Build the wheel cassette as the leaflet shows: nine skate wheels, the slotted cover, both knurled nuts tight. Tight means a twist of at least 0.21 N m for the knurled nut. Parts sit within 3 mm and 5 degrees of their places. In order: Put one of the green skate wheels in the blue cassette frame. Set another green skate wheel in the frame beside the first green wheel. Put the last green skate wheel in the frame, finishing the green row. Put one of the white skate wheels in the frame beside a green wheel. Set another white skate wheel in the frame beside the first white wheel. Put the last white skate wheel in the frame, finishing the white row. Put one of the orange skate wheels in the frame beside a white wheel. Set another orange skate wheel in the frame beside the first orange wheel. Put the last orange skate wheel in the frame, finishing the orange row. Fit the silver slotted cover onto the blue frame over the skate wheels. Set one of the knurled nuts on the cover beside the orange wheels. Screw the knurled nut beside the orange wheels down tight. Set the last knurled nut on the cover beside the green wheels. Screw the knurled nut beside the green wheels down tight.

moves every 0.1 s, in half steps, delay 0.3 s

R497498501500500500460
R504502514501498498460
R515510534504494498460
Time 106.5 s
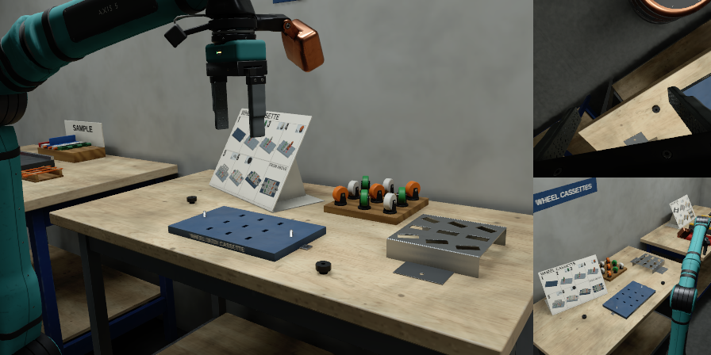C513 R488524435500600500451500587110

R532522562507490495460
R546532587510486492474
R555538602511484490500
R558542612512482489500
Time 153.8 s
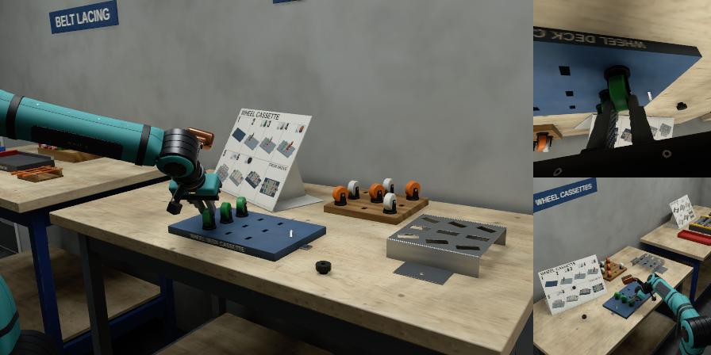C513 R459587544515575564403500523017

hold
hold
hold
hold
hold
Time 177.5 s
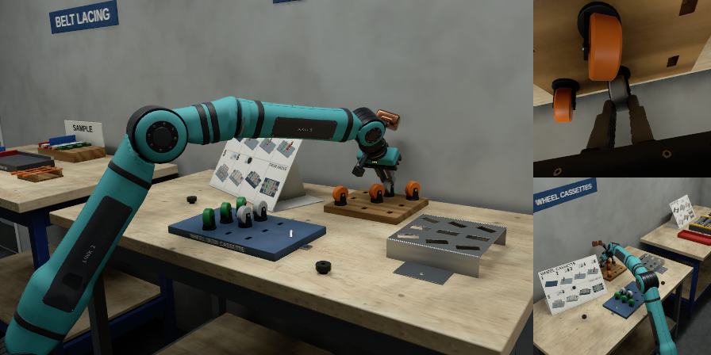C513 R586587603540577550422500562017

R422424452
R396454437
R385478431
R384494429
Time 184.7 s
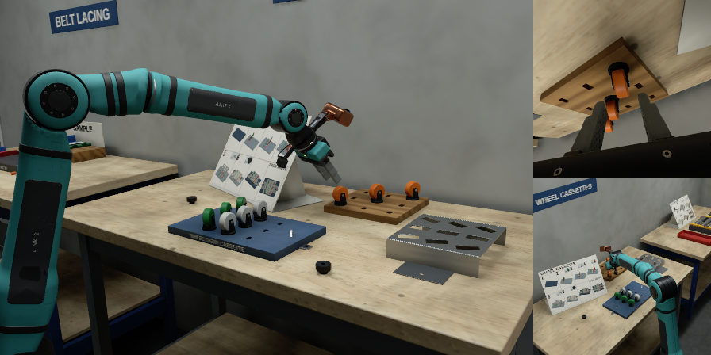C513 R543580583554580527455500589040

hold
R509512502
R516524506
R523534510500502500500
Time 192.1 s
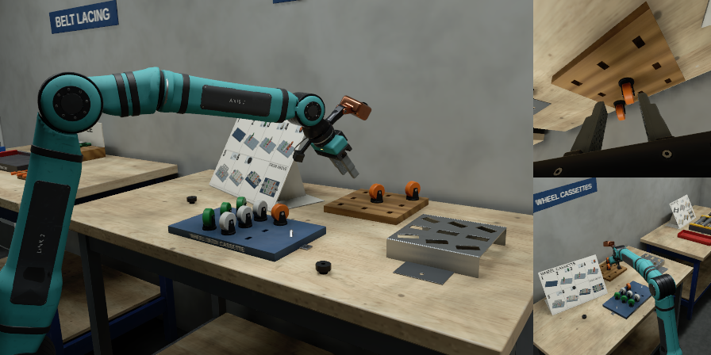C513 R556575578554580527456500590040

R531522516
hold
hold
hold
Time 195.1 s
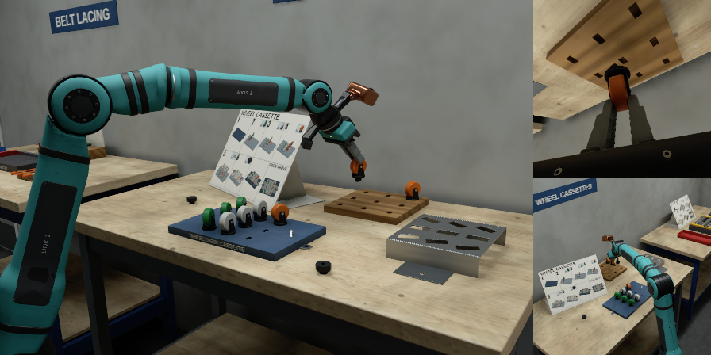C513 R557566577556578528456500590017

R387498426
R387498426
R388498424
R387496426
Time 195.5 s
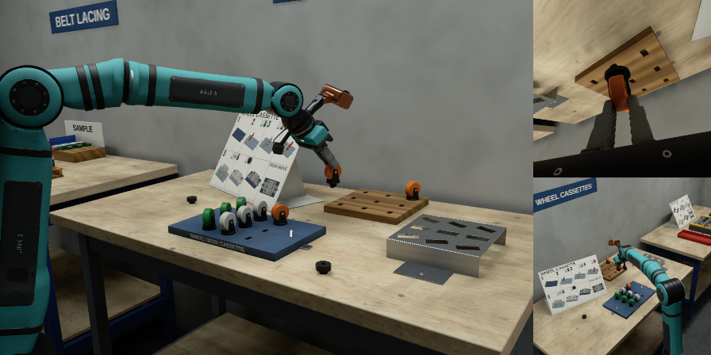C513 R538566565556578528456500590017

R387498426
R387500426
R390506426
R394516430
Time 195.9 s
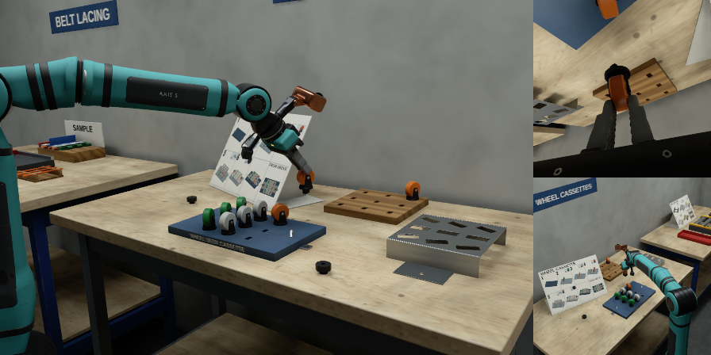C513 R519566552556578528456500590017

R413546444
R440572460
R468582479
R487570491
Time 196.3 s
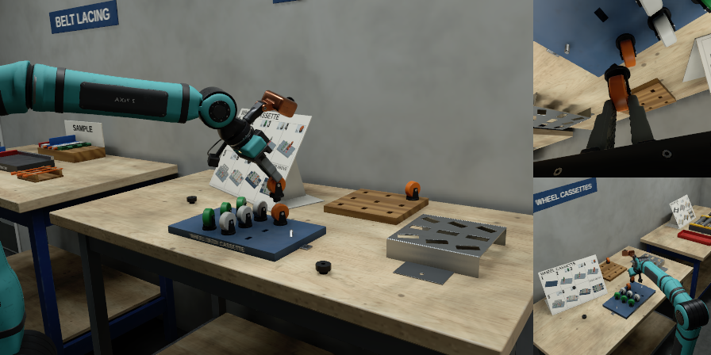C513 R501568539556578528456500590017

R494542498
hold
hold
hold
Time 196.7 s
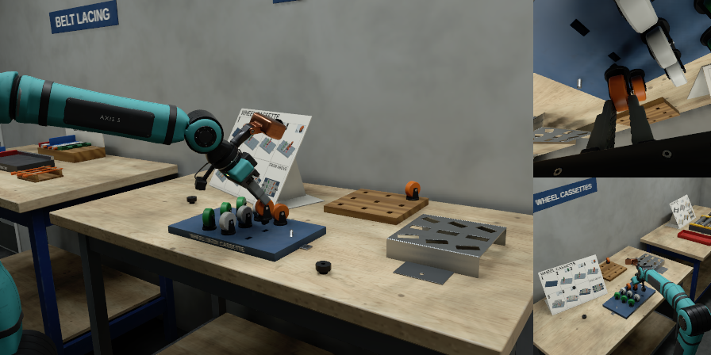C513 R495581536556578528456500590017

R499498499
R499500499
R499504499
R497508500
R497510500
R497512500
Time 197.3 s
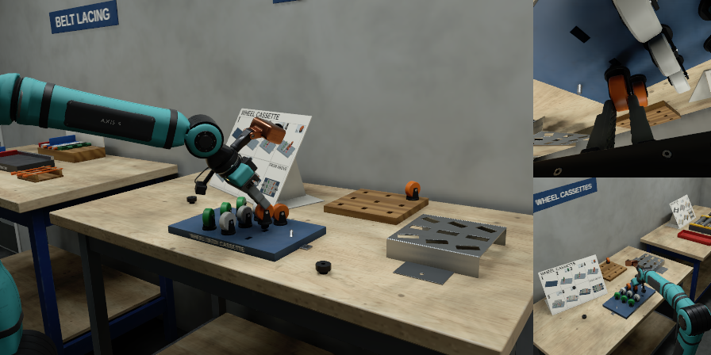C513 R495582536556578528456500590017

R499512499
R499512499
R499510499
R499510499
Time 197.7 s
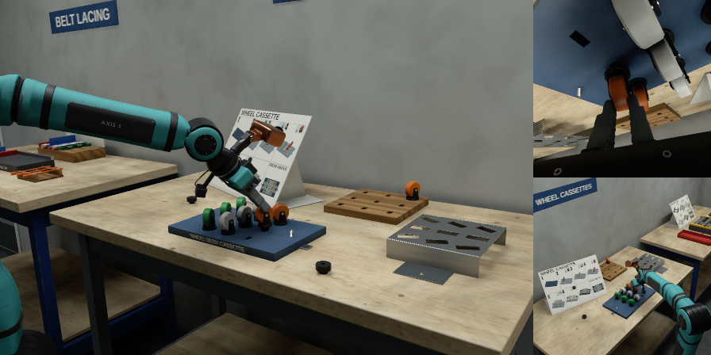C513 R495584536556578527456500590017

hold
R497504500
hold
hold
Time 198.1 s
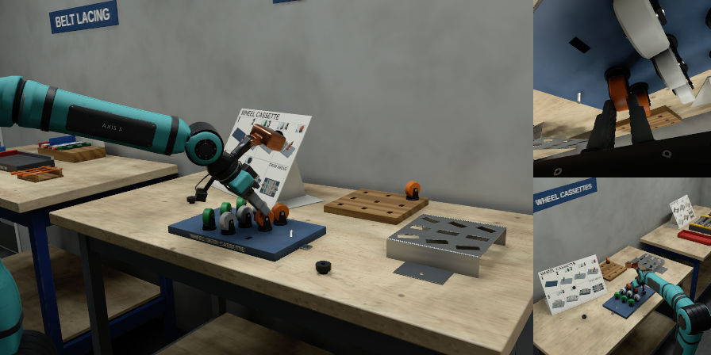C513 R495587536556578528456500590017

R499500499500498500523
hold
hold
hold
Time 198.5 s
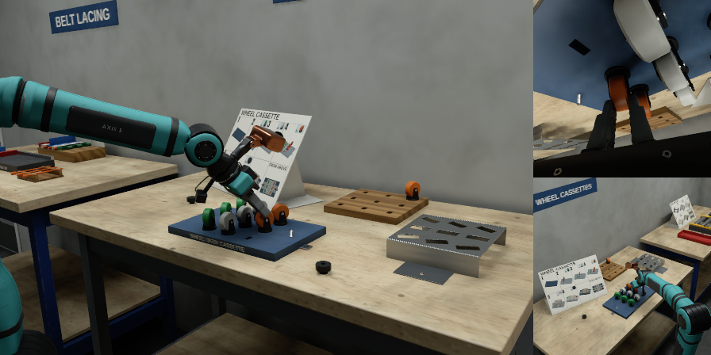C513 R495587536556578527456500590017

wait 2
R496472499
R497446500
R515420508
R539416522
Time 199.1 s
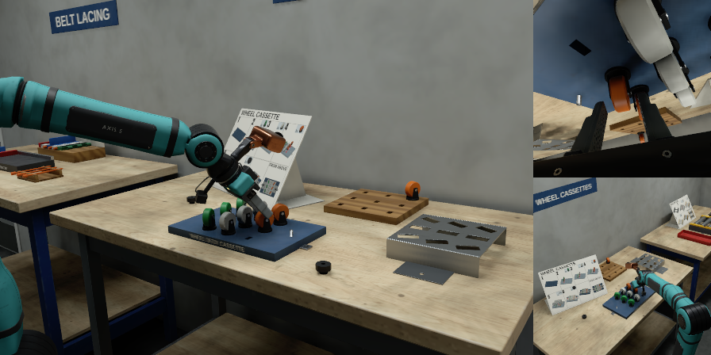C513 R495588536556578528455500589040

R574440540
R600468553501500499500
R617492562
R621500563
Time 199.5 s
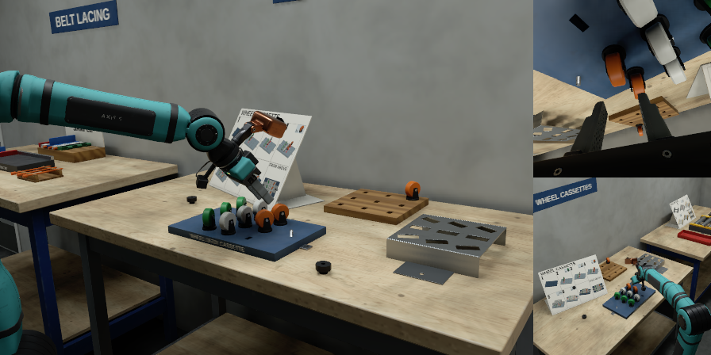C513 R497577537556578528455500589040

R621502563
R619500565
R619500565501500496500
R619500565
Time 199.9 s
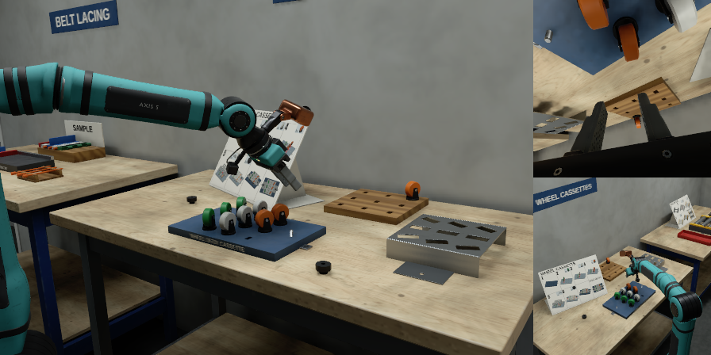C513 R515573547556578528455500589040

R619500562
R621500563
R621500563
R619500565
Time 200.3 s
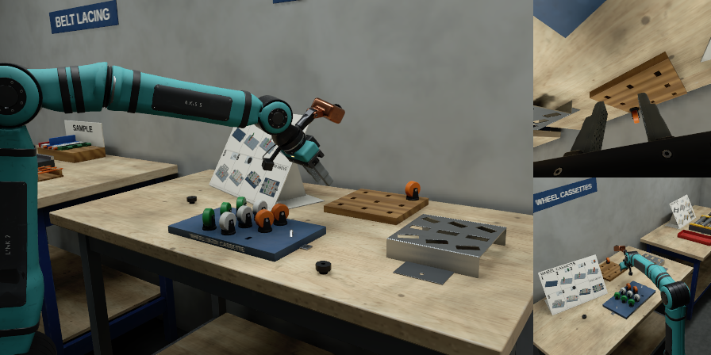C513 R536574558556578528455500589040

R618500564
R618500564501500496500
R619500565
R619502565
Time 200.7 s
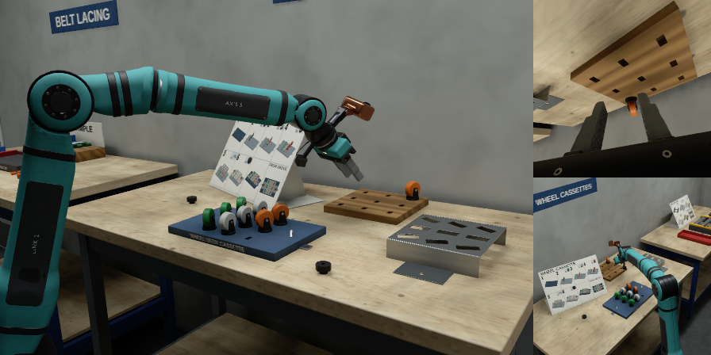C513 R557575569557577528455500589040

R615510561
R609518556
R587528544
R562530532
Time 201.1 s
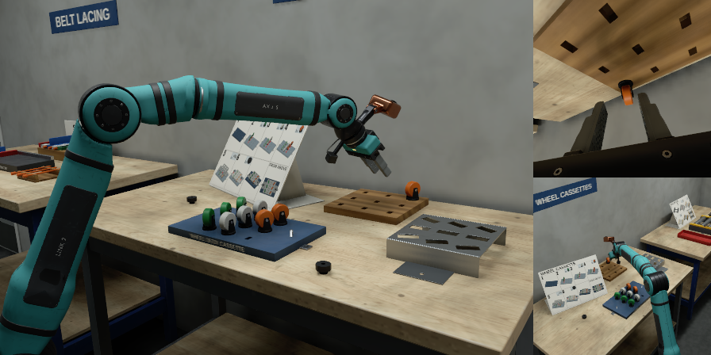C513 R578575580557577528455500589040

R531520517
R510508507
hold
R499498499501500499500
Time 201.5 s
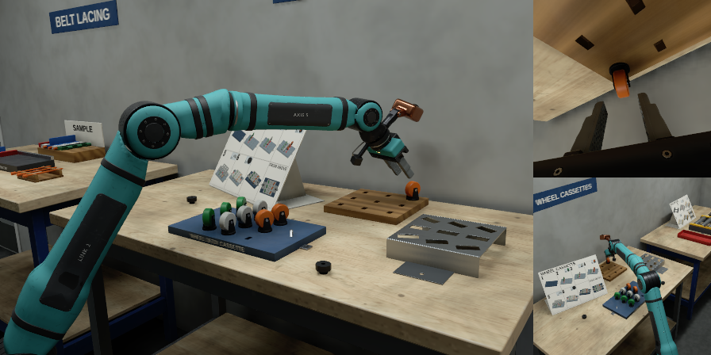C513 R595580588557577528455500589040

hold
hold
R509510505
R517522511500502500500
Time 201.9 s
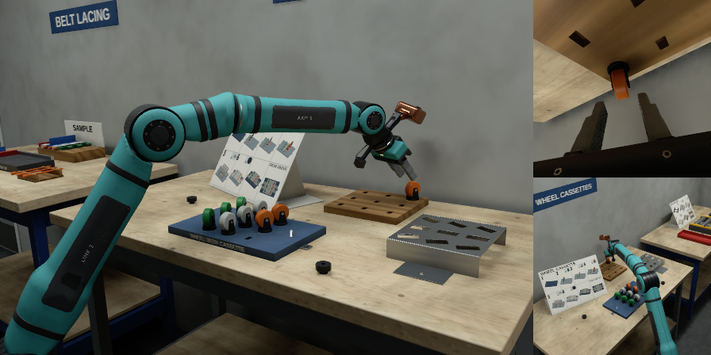C513 R596581589558576529455500589040

R525532515
R525532514
R515518508
hold
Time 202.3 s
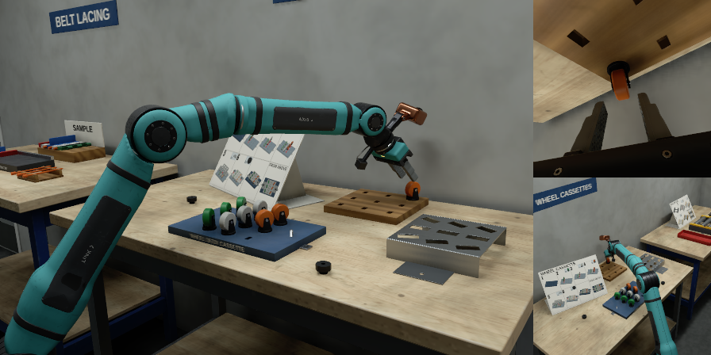C513 R598583590558576529455500590040

hold
R497496500501500499460
hold
hold
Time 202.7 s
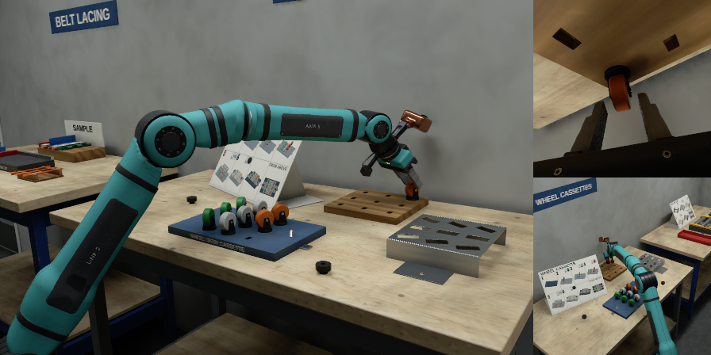C513 R601588592558576528456500590040

hold
hold
hold
R499472501
